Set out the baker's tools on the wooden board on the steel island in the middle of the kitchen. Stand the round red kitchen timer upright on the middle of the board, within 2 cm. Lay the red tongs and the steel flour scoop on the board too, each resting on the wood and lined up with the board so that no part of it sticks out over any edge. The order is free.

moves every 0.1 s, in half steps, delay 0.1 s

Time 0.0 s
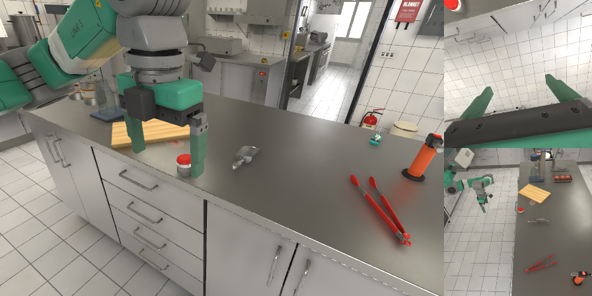C531 R480551323500600500587500451110e411531359

hold
B502500499
B508500496
B515500492
B524500487
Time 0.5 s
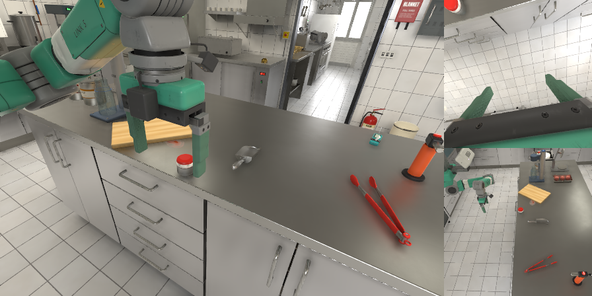C531 R481552324500600500587500450110e412531360

B532500483
B539500479
B545501476
B551502473
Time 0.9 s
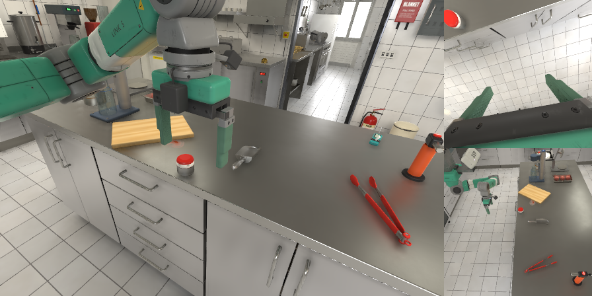C531 R493552332500600500583500445110e426531373

B558503470
B562505468
B566507465
B569509464
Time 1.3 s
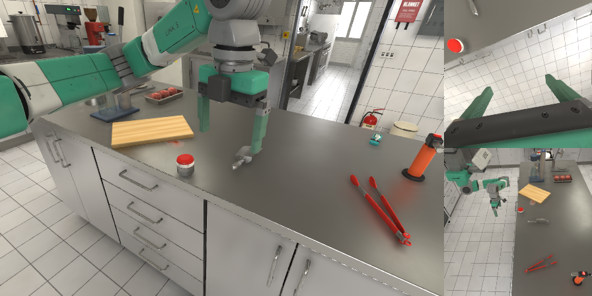C531 R507551345500600500579500438110e442531388

B571511462
B572513462
B572515461
B570517462
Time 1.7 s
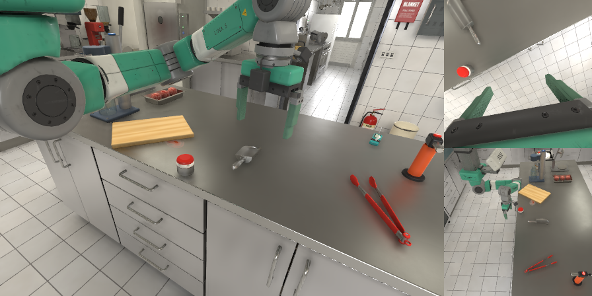C531 R526551361500600500571500430110e466531410

B568518463
B566520465
B561521467
B557520468
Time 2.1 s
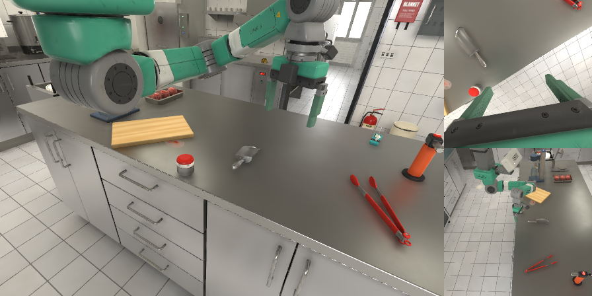C531 R544551376500600500563500423110e490531432

B552520470
B545519474
B539517477
B534515480
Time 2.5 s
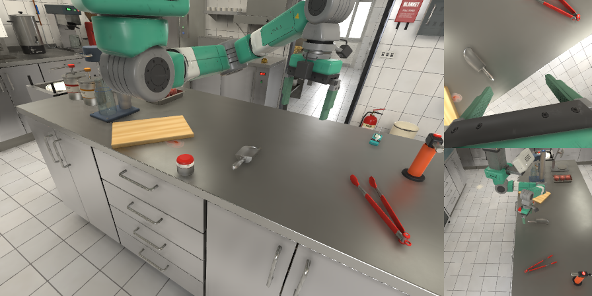C531 R557551388500600500556500417110e512531451

B527513484
B519510489
B512507493
hold
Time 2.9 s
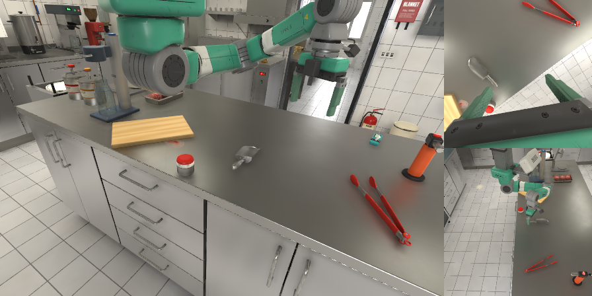C531 R562551393500600500553500415110e518531457

hold
hold
hold
hold
